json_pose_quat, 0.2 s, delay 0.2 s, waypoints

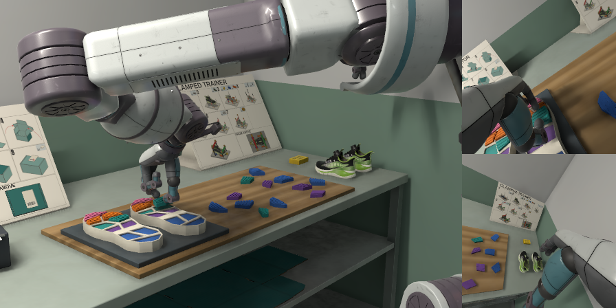R 651 -183 333, 0 0 -100, 100 0 0, 119, tips 21 -14 152, 30 130 154, 6 130 155. L 550 436 63, 0 0 -100, -89 -46 0, 12, tips 24 -35 134, 26 -78 135, 9 -56 79. Base. Camera -872 719 539, 92 -30 -24, -31 -95 0
{"right": {"position": [0.651, -0.183, 0.333], "rotation": [0.001, 0.707, 0.707, 0.000], "gripper": 0.119, "thumb": [0.021, -0.014, 0.152], "index": [0.030, 0.130, 0.154], "middle": [0.006, 0.130, 0.155]}, "left": {"position": [0.550, 0.436, 0.063], "rotation": [0.001, 0.856, -0.518, -0.001], "gripper": 0.012, "thumb": [0.024, -0.035, 0.134], "index": [0.026, -0.078, 0.135], "middle": [0.009, -0.056, 0.079]}, "base": [0.000, 0.000, 0.000]}

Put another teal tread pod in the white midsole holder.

{"left": {"position": [0.550, 0.436, 0.052], "gripper": 0.000, "thumb": [0.025, -0.040, 0.131], "index": [0.027, -0.073, 0.133], "middle": [0.009, -0.056, 0.080]}}
